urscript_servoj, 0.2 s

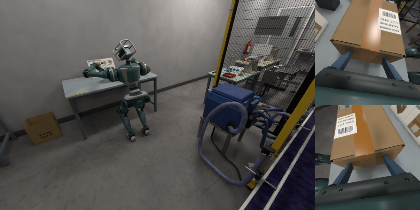R joints 62 39 -39 83 -76 89 -52, 529 -147 892, 1 75 -66, 100 -1 0, 90. L joints 89 49 -83 82 -50 70 -64, 530 150 891, 0 -75 -66, -100 1 0, 90. Torso joints 230. Base. Camera -1541 616 1503, 71 -48 -51, -56 -83 0
servoj([1.0883, 0.6809, -0.6886, 1.4481, -1.3317, 1.5504, -0.9049]) # right
rq_move(46) # right
servoj([1.5470, 0.8590, -1.4548, 1.4322, -0.8641, 1.2257, -1.1088]) # left
rq_move(47) # left
set_torso([0.230])
set_base([0.000, 0.000, 0.0000])

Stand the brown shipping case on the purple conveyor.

servoj([1.0846, 0.6700, -0.6848, 1.4611, -1.3210, 1.5334, -0.8981]) # right
servoj([1.5456, 0.8539, -1.4475, 1.4485, -0.8548, 1.1996, -1.0951]) # left
rq_move(48) # left
set_base([0.000, 0.000, -0.0001])
